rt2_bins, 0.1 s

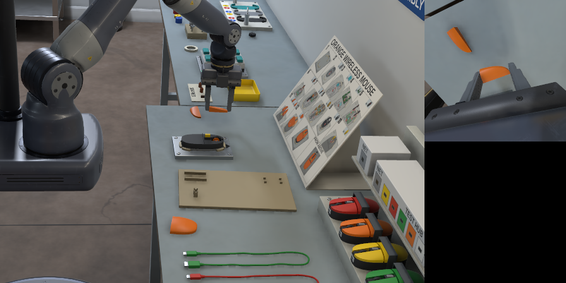R 506 275 861, 0 0 -100, 100 -6 0, 52. Base. Camera 176 -1511 1697, 16 87 -46, 99 -14 8

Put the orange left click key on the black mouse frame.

0 124 111 132 129 128 130 152 128 128 128
